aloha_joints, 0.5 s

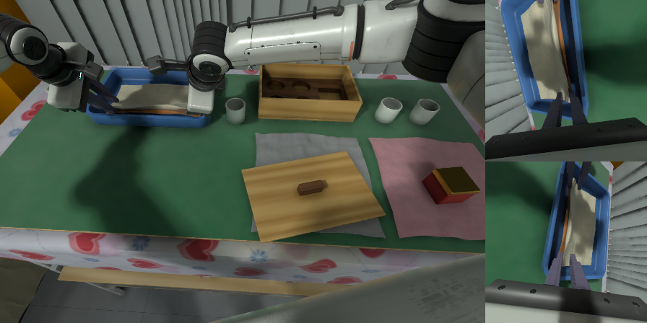R joints 93 15 -105 79 68 -53 -4, 640 4 52, 53 21 -83, 85 -23 48, 18. L joints 87 33 -93 68 79 -58 -68, 696 212 48, 46 -12 -88, -85 24 -48, 18. Torso joints 396. Base. Head -12 53. Camera 142 -16 458, 58 -13 -80, -22 -98 0
[1.510, 0.583, -1.622, 1.178, 1.372, -1.009, -1.185, 0.14, 1.624, 0.255, -1.833, 1.376, 1.183, -0.926, -0.071, 0.14, 0.396, 0.000, 0.000, 0.000, -0.217, 0.930]

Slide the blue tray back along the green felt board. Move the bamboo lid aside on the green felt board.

[1.547, 0.628, -1.614, 1.259, 1.372, -1.051, -1.155, 0.14, 1.697, 0.313, -1.830, 1.500, 1.205, -0.973, -0.027, 0.14, 0.397, 0.000, 0.000, 0.000, -0.217, 0.930]
